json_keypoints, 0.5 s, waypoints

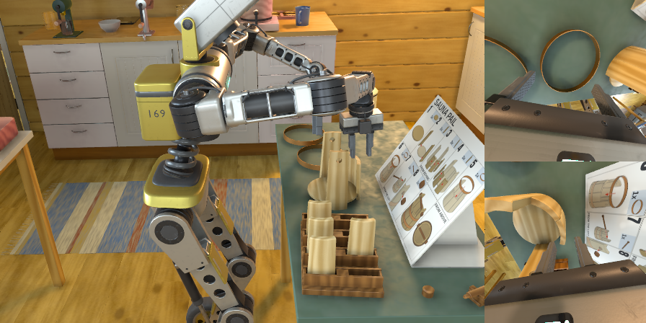R 482 18 952, 7 -1 -100, 99 12 7, 36. L 385 315 884, 1 -39 -92, 2 -92 39, 110. Base. Camera 230 -1203 1581, -7 88 -47, 100 5 -4
{"right": {"points": [473.1, 19.2, 1072.1, 453.8, 14.2, 950.5, 509.3, 21.2, 954.3]}, "left": {"points": [384.1, 361.9, 994.4, 386.6, 255.3, 909.2, 384.1, 375.0, 858.5]}, "base": [0.0, 0.0, 0.000]}

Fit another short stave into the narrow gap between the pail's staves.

{"right": {"points": [479.2, -85.3, 1088.1, 463.5, -110.4, 968.5, 502.2, -70.0, 968.1]}, "left": {"points": [384.0, 361.8, 994.3, 386.5, 255.2, 909.1, 383.9, 375.0, 858.5]}, "base": [0.0, -0.1, 0.000]}
